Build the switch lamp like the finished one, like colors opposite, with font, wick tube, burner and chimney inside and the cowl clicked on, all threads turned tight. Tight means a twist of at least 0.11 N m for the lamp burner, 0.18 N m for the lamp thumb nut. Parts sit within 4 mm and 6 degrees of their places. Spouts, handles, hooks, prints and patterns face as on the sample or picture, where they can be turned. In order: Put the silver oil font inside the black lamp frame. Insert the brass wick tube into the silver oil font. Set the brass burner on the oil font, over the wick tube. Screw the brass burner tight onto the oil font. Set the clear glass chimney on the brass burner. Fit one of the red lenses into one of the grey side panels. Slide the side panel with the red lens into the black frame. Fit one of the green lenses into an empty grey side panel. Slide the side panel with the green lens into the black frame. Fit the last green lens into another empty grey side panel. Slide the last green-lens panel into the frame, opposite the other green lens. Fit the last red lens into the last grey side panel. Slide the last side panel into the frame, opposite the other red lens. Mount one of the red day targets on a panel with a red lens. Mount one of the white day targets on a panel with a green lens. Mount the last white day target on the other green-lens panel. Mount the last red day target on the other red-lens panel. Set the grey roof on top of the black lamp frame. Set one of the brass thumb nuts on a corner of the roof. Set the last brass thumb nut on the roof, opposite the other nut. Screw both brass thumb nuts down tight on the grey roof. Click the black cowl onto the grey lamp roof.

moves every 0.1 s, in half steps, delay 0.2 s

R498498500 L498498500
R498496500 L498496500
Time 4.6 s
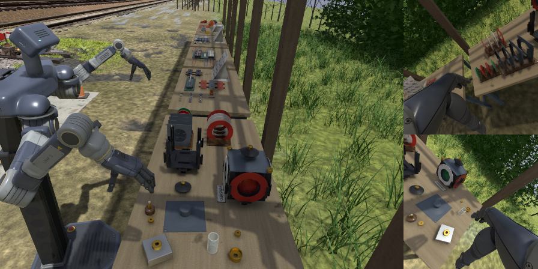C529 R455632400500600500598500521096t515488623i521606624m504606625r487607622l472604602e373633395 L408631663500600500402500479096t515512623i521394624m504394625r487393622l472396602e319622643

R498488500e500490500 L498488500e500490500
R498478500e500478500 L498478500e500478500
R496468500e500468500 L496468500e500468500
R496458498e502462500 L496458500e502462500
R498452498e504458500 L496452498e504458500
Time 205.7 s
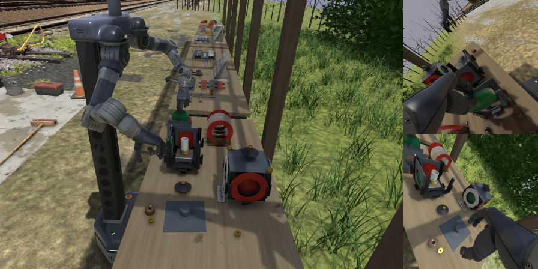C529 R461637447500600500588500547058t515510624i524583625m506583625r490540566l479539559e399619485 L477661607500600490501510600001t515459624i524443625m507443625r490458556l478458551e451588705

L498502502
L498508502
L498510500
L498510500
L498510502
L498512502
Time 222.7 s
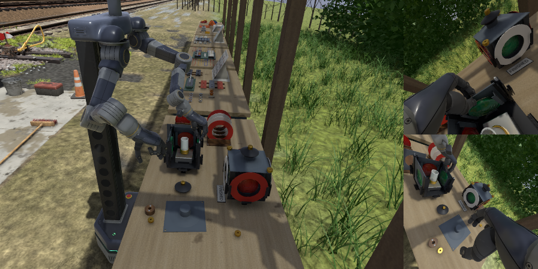C529 R461637446500600500588500547058t515510624i524583625m506583625r490540566l479539559e399619485 L507667541506600499400506503000t515459624i524447625m506447625r490457556l478458551e480591617

Lt500504499i500497499m500497499
Lt500510500i500492500m500492500r500502504l501502503
Lt500510501r500501503l501503504
L498496504t500509501i500493501m500494501r500502507l500501504
L498478504t500507500i500494500m500494500r500501504l500501502
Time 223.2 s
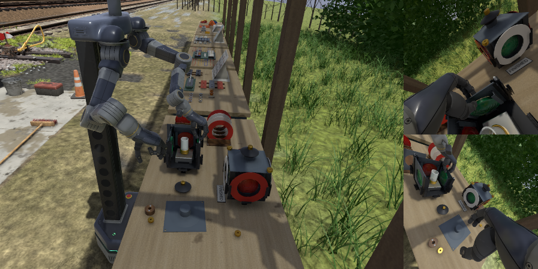C529 R461637446500600500588500547058t515510624i524583625m506583625r490540566l479539559e399619485 L507667541506600499400506503012t515466623i524439625m506439624r490458558l478459552e480591617

L498460504t500504500m500495500l500500502
L498464502500506500500r500500502
L498476502500514500500r500500502l501500502
L500484504500520500500r500500502
L500488504500524500500r500500502l500500502e512484520
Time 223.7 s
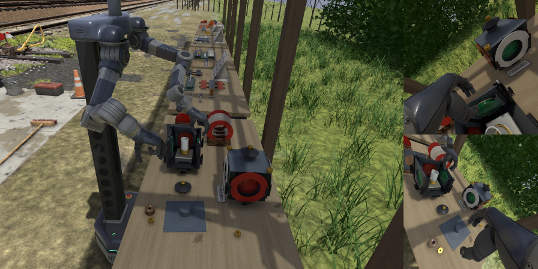C529 R461637446500600500588500547058t515510624i524583625m506583625r490540566l479539559e399619485 L507661541506600499400506506028t515474624i524432625m506432625r490460563l478460556e481589619

L498488504500528500500r500500502l500500502
L496486504500532500500
L498486504500534500500
L498486506500536500500
L498484506500538500500e511480534
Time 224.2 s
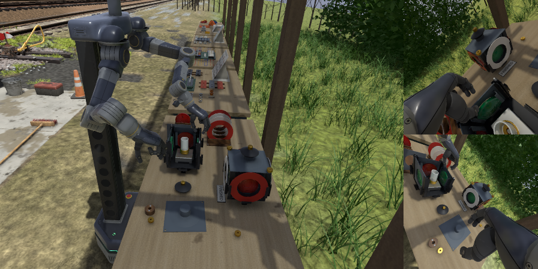C529 R461637446500600500588500547058t515510624i524583625m506583625r490540566l479539559e399619485 L507657541505600498405506532028t515475624i524432625m506431625r490460566l478460559e484585626

L496484508500538500500e509480530
L496484508500536502500e507482532
L496486510500536502500e507480532
L496488512500538500500
L496488514500538500500
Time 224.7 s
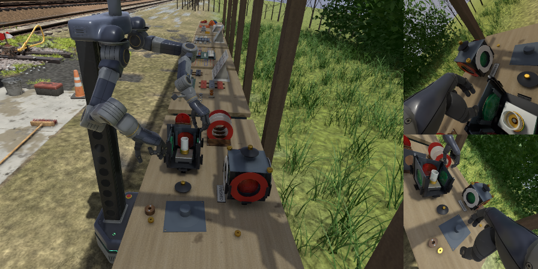C529 R461637446500600500588500547058t515510624i524583625m506583625r490540566l479539559e399619485 L506654542504600497422505562028t515475624i524432625m506431625r490460566l478460559e487580636

L496486516500536500500
L494488522500536500500
L491492530500536500500e501474534
L489496540500534500500
L483504562500528500500
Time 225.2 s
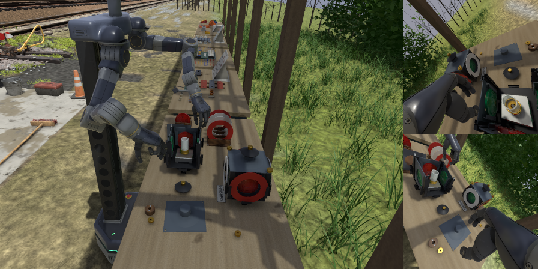C529 R461637446500600500588500547058t515510624i524583625m506583625r490540566l479539559e399619485 L506651546503600496448505585028t515475624i524432625m506431625r490460566l478460559e488575645

L478512584500520500500e491494572
L474518598502514502500e484492582
L472520603502512502500e478490586
L472520603500512500500e472490583
L472522603500512500500e468486579
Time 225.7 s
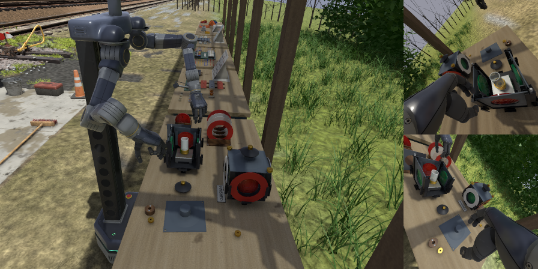C529 R461637446500600500588500547058t515510624i524583625m506583625r490540566l479539559e399619485 L501653566501600496467504594028t515475624i524432625m506431625r490460566l478460559e486571662

L472522603500512500500e465486573
L472522605502512500500
L472520605502512500500
L472522603500514500500
L472522603500514500500
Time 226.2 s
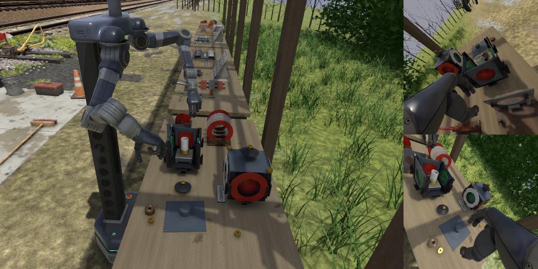C529 R461637446500600500588500547058t515510624i524583625m506583625r490540566l479539559e399619485 L494659595501600496477504597028t515475624i524432625m506431625r490460566l478460559e476568685

L472522605500514500500e405542574
L472522605502514500500
L472522603502514500500
L474522602500514500500
L474522604502514500500e417518528
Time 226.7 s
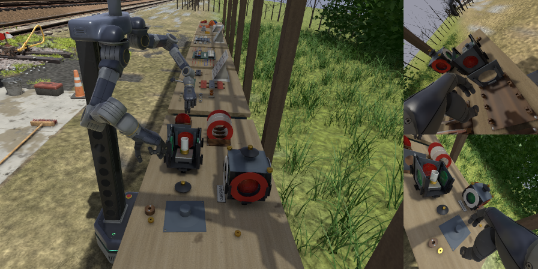C529 R461637447500600500588500547058t515510624i524583625m506583625r490540566l479539559e399619485 L487666623501600496489504599028t515475624i524432625m506431625r490460566l478460559e451579707

L474522604502512500500e432506521
L476524600502512500500e440506515
L478532582500510500500e456516505
L483540560500508500500e476518500
L491546534e494524494
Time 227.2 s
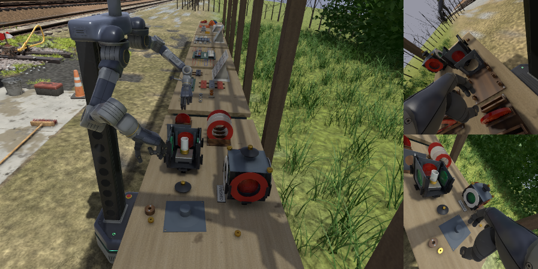C529 R461637447500600500588500547058t515510624i524583625m506583625r490540566l479539559e399619485 L480672650500600496500504600028t515475624i524432625m506431625r490460566l478460559e428585715

L498542512502502500500
L498526502
hold
hold
hold
